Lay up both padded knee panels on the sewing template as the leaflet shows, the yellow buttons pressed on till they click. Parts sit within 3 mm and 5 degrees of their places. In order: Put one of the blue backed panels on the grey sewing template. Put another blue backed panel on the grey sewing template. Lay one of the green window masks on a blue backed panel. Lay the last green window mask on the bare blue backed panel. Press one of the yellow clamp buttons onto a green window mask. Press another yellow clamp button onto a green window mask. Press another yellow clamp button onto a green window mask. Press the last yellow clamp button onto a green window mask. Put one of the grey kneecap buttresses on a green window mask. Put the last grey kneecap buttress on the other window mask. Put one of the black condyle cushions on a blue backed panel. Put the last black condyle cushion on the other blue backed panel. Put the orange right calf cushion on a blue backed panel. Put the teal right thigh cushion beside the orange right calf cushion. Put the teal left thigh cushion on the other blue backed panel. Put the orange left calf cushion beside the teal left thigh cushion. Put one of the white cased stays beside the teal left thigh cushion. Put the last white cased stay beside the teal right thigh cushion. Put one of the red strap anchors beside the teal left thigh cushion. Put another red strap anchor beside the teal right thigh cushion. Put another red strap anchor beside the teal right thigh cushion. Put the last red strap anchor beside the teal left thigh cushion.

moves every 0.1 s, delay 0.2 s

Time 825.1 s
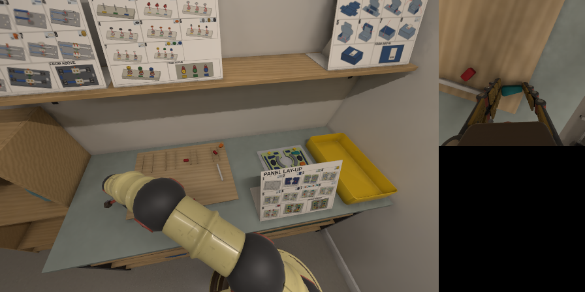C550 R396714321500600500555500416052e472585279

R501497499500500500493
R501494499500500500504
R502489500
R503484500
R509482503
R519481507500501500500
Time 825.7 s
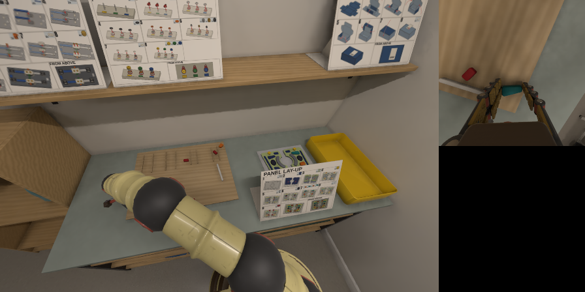C550 R396713321500600499555500416051e472584279

R531481513500500500500
R542482519500497500500
R551484523500494500500
R556487525500492499500
R558488526500490499500
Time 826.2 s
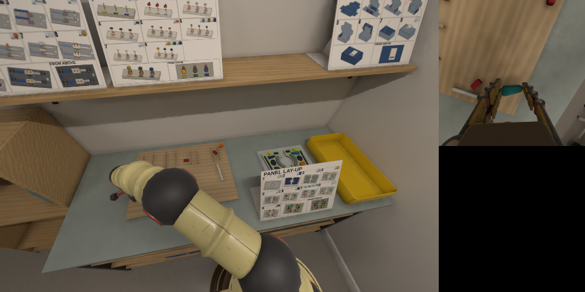C550 R408704327499600500556500417050e481574281

R559490526500489499500
R559491527501489499500
R560492527501489499500
R560494526500489499500
R560494526500489499500
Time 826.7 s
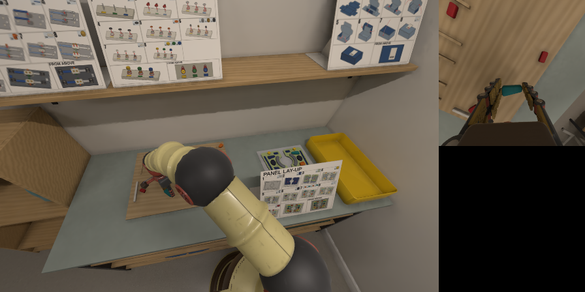C550 R437699341498600500569501428050e498564285

R560494527501489498500
R560495527501489499500
R560496527500489499500
R560497527500489499500
R560497527501489499500
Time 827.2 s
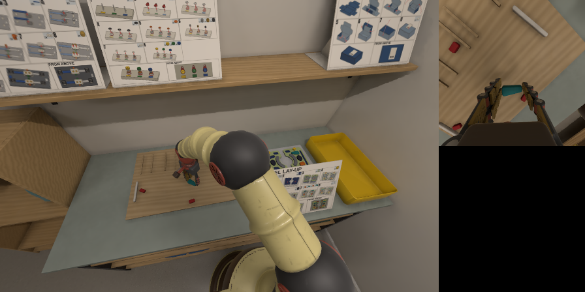C550 R467697355499600500582501443050e513559291

R559497527501489499500
R560497527501489499500
R560498527500488499500
R560499527500488499500
R559499527501488499500
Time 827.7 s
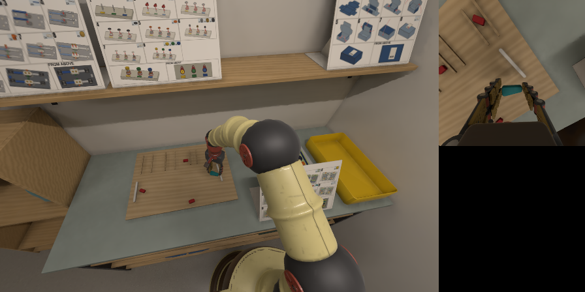C550 R498696370498600500592501461050e527558297

R559500527501488499500
R560501527501488499500
R560501527501488499500
R560501527501488499500
R559502527501488499500
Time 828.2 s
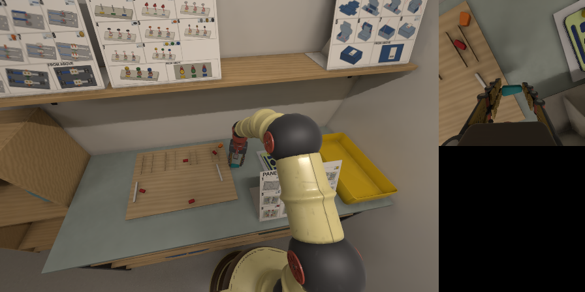C550 R531697386499600499599501484050e544562307

R560503527501487499500
R559505527501487499500
R559505527501488499500
R556507526501489499500
R552507524501490499500
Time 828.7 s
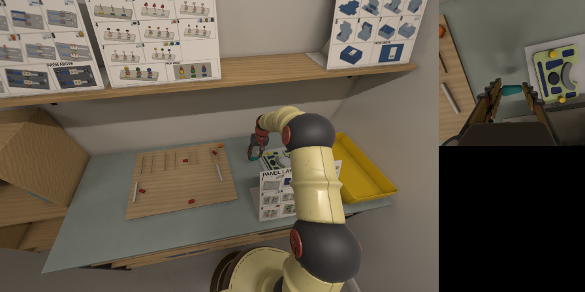C550 R562700400499600500600501507050e558571316

R544509519501492499500
R535510515501495499500
R524510510501497499500
R515509506
R507506503
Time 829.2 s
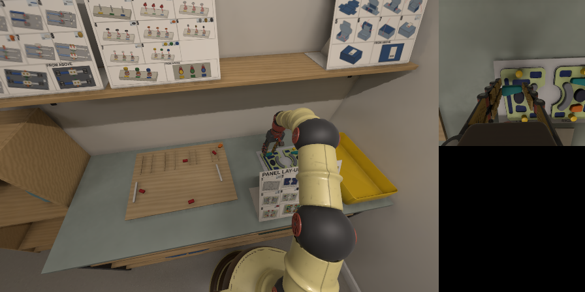C550 R583704410499600500598501520050e567580322

hold
R500499499500501500500
R500498498
hold
hold
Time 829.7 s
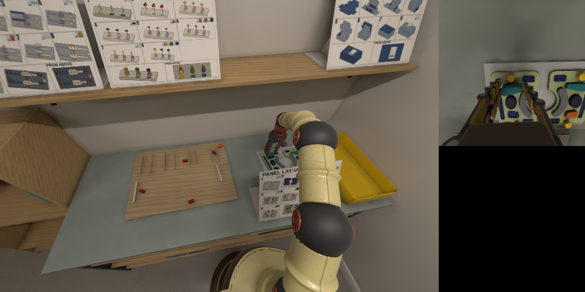C550 R587708412500600500598500521050e569583324

hold
R500498499
hold
hold
R500499498
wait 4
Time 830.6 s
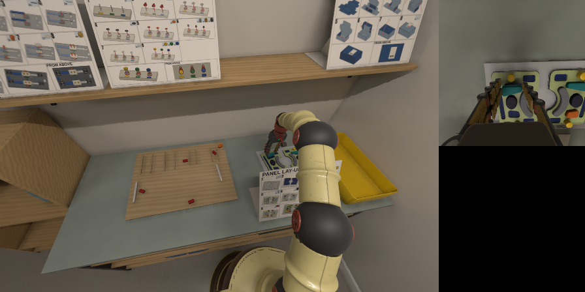C550 R587708412500600500598500521050e569583324

hold
R502499498
R504501497500501500500
R505502496
R504503497
R502505498
R501508499
R500508499
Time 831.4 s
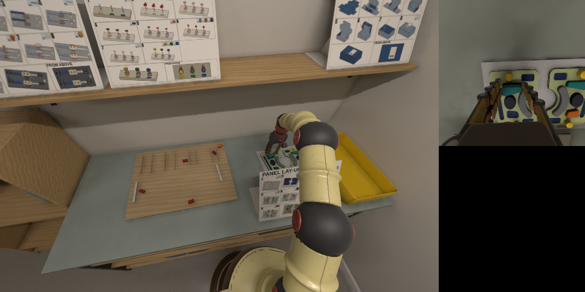C550 R588709411500600500598500520050e570584324

R500505499
R500502499501500500500
hold
R501499498
hold
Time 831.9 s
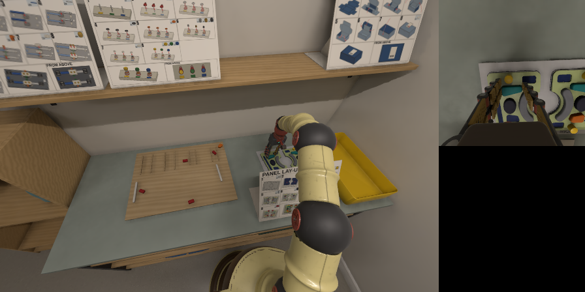C550 R588713411500600500598500520050e570586325

hold
hold
hold
R500498499500500500510
R500498499500500500507
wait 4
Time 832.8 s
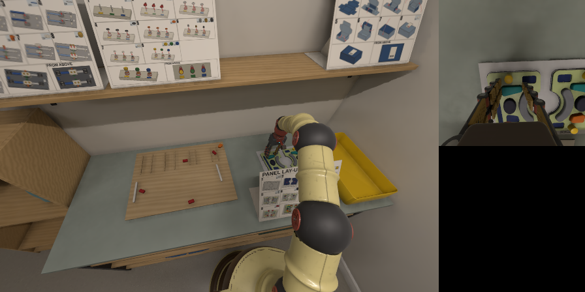C550 R588713412500600500598500520051e570586325

R501497498
R501494498
R500489499
R500484499
R495480500500501500500
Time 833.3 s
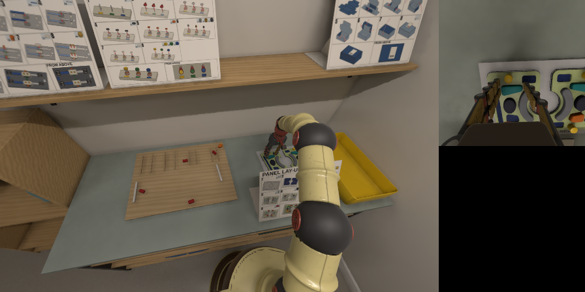C550 R589713411500600500598500520058e570586325

R487476503500503500500
R475475507500508500500
R464478510500516500500
R455483511500523500500
R450487513500529500500
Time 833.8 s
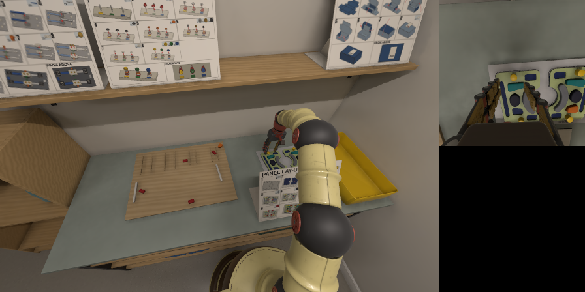C550 R583703413500600501599500514058e567580323

R449490513500532501500
R449493513500533501500
R450495513500534501500
R450497513500534500500
R451498512500534500500
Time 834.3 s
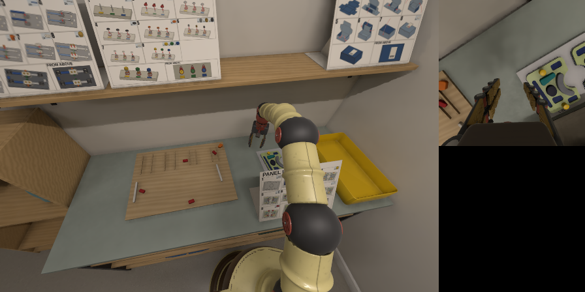C550 R558697420500600500593500464058e554581325

R451500512501534501500
R451502512501535501500
R451504512501535501500
R452507512501532500500
R456509511501529500500
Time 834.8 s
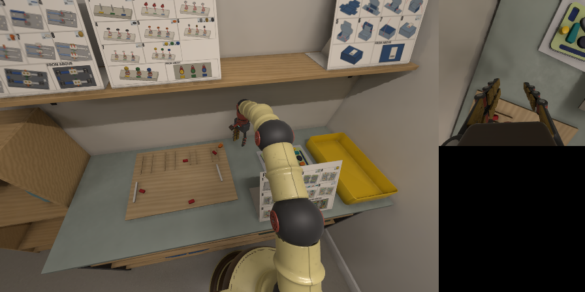C550 R532697427500600500555500416058e541588330

R463511509500524501500
R472513507501517501500
R481514504501510501500
R489512501
R496508499
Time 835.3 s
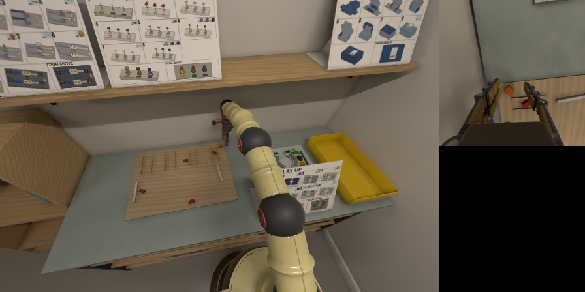C550 R511703433501600499510499401058e531600335

hold
hold
hold
hold
R500498498500500500487
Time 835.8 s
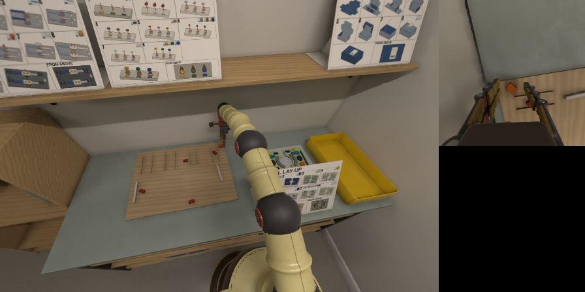C550 R507707434500600500507500400058e529604336

hold
hold
hold
hold
hold
hold
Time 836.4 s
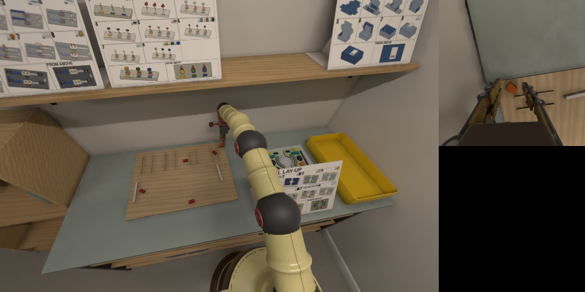C550 R507707433500600500507500400046e529604336

hold
hold
hold
hold
R502497498
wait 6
R496501499500499500500
R491505499500497500500
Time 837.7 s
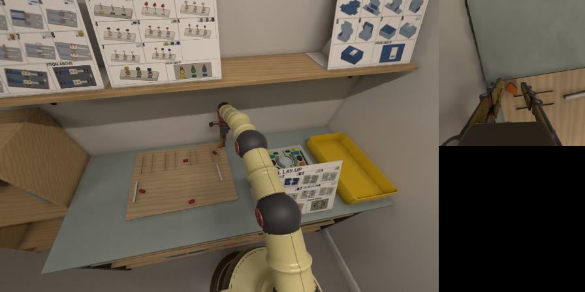C550 R508707433500600500507500400045e529604336

R491507499
R495506499500498501500
R499506499
R501507498
R501506498
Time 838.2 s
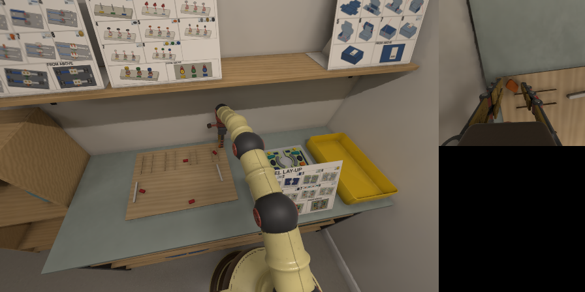C550 R504711434500600499510499401045e528607336

R500504498
R500502498
R501500498
hold
hold
